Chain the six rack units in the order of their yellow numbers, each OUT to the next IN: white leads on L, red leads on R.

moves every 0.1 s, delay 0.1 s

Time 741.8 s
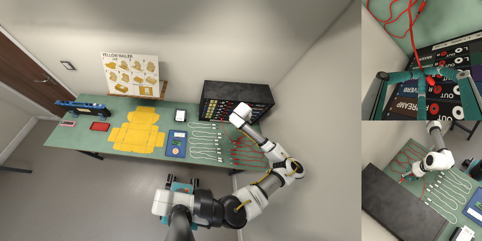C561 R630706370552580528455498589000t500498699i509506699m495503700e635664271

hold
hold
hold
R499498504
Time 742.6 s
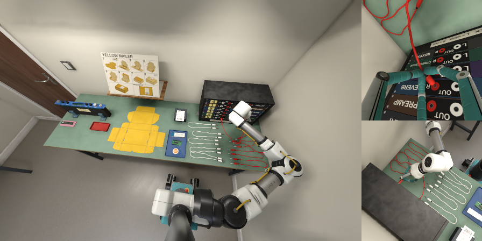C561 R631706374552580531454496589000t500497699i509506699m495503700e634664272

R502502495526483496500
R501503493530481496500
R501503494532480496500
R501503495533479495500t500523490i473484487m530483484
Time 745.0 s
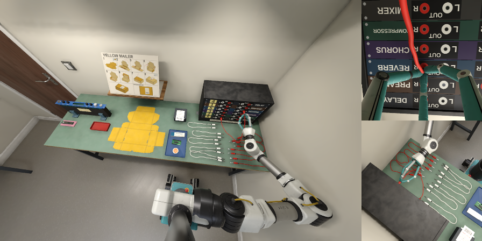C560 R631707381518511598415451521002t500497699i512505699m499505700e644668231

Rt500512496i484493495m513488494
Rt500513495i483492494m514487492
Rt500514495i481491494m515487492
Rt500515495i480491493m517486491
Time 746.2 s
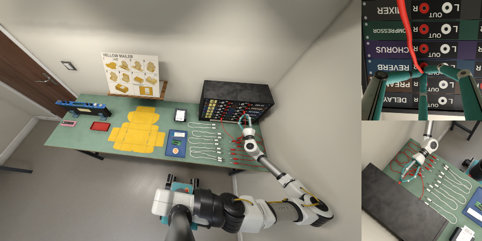C560 R631707379518511598416451521002t500495698i512504699m499504698e644668229

R495481479487509502500t500490501m490503501
R495474478482511501500t500497500m497501500
R497475481477509498500t500501500
R500480484472504494500m501500500
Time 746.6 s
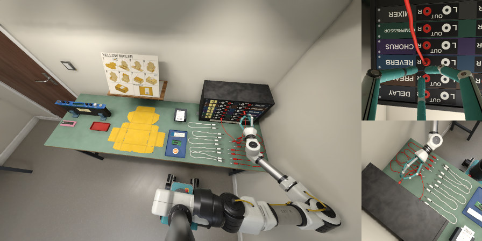C561 R631702373527525593419453535016t500484699i512507700m487507699e645664224

R508487486467499491500
R515494486462495489500
R519507486458491489500
R520520487455486490500
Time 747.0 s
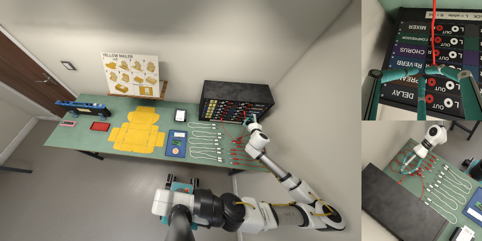C561 R635700368531553579416476548015t500486699i512507700m488507699e645661224

R518534487455481492500e499503535
R515544488456476494500e498503539
R511551487458471496500
R508555487461467499500
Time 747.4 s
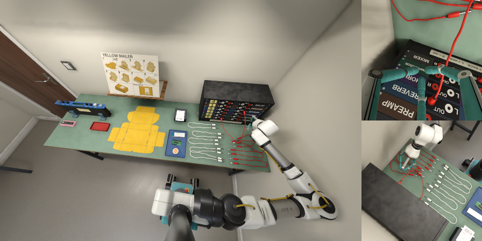C561 R641713362524582552406505534015t500486699i512507700m488507699e645661234

R505558488465464502500
R502560488469461504500
R498559489474458506500
R495557490478456507500
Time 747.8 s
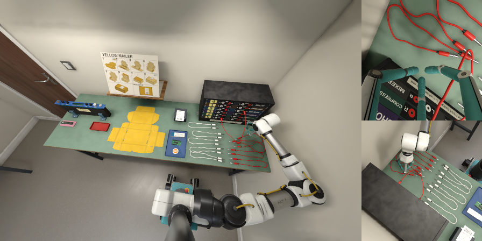C561 R642730357509596526400510498015t500486699i512507700m488507699e643663246

R491549492483455509500
R489540495487455509500
R488524499492459509500e489507530
R490510501495463508500
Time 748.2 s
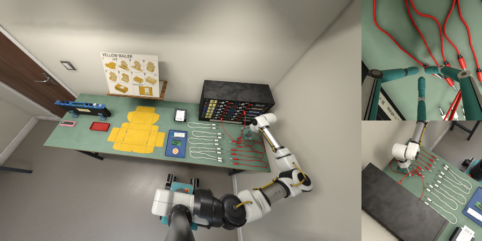C561 R639748352491600503416494446015t500486699i512507700m488507699e640668257

R493501503497470506500
R495499503499477505500
R497500501500486503500
hold
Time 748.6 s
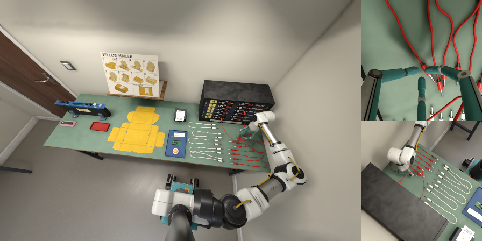C561 R636750353484599495438486423015t500486699i512507700m488507699e637669264

R499498499500497500500
R499498499
hold
hold
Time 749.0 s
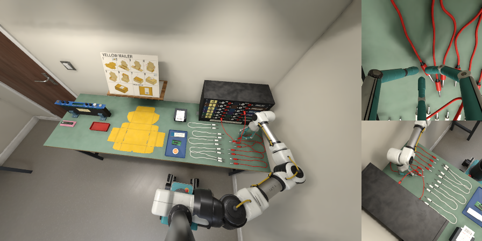C561 R636750353483598495441486420015t500486699i512507700m488507699e637669265

Rt500505500i507504500m504498500
hold
hold
hold
hold
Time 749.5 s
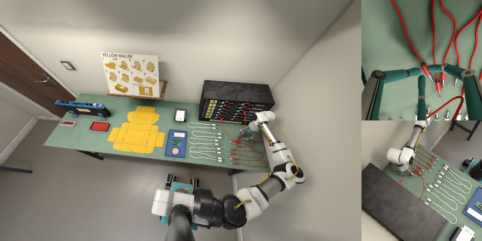C561 R636750353484598495441486420014t500491699i519511700m492505699e636669265

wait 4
R501504500500501500500
R503510501
R504516502500502500500
R504519502
R503518501
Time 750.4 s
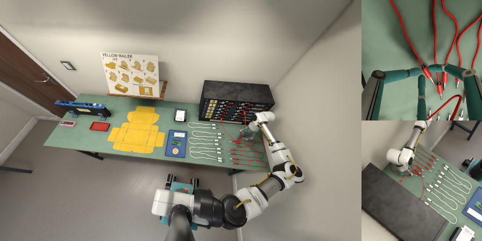C561 R637752353483598495441486421014t500491699i519511700m492505699e636670266

R502515500500501500500
R500509500
hold
Ri501500500
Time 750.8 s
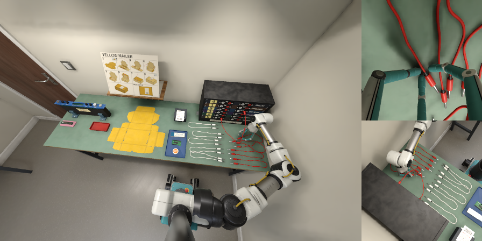C561 R638758354483598495440485422014t500491699i519511700m492504699e635672267

Rt500498501
Rt500498502i502499500
Rt500497503
R498501498t500504500i496497500m503498500
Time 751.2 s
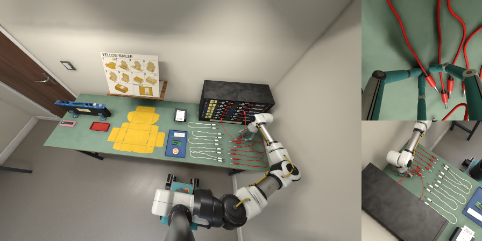C561 R639758355483598495439486422013t500493699i520511700m492505699e635672268

R498501498500500500500t500505500i495498500
R498502497i495498500m504498500
Ri495498500m504498500
Ri495498500
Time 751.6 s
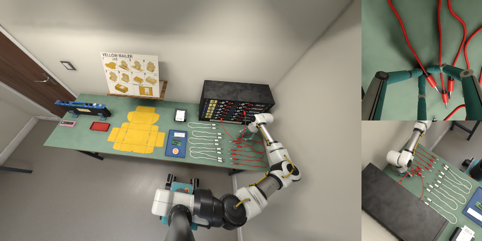C561 R639758355483598495439486422007t500495700i515508700m494504700e635672267

Ri495498500
Rt500506499i495497500m505496499
Ri500500499m506496499
Ri500500499
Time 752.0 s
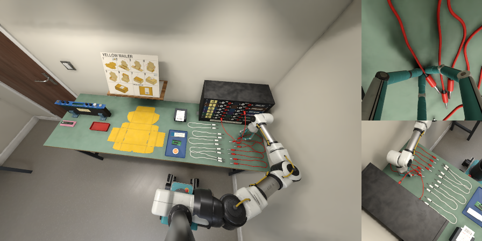C561 R639758355483599496439486422004t500495700i512507700m495503701e635672267

Rt500507497i492495497m508495496
Rt500516493i480488492m519488490
Rt500524489i469482486m530482483
Rt500526488i468481484m533480481
